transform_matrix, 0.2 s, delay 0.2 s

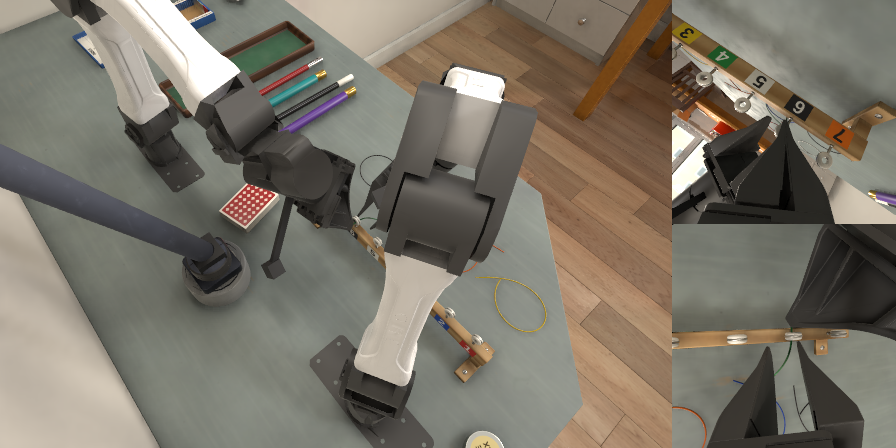R 234 -104 76, -43 29 -85, -15 91 39, 26. L 197 -91 74, 65 -33 -69, 1 90 -43, 0. Camera -31 -334 647, 33 39 -86, 76 -65 0
right matrix: -0.889 -0.152 -0.432 0.234 -0.297 0.910 0.291 -0.104 0.349 0.387 -0.854 0.076; gripper: 0.026
left matrix: -0.764 0.006 0.645 0.197 -0.273 0.903 -0.331 -0.091 -0.585 -0.429 -0.689 0.074; gripper: 0.000

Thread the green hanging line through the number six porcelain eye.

right matrix: -0.889 -0.148 -0.434 0.235 -0.296 0.908 0.296 -0.102 0.350 0.391 -0.851 0.080
left matrix: -0.793 -0.002 0.609 0.192 -0.262 0.904 -0.338 -0.090 -0.550 -0.427 -0.718 0.072
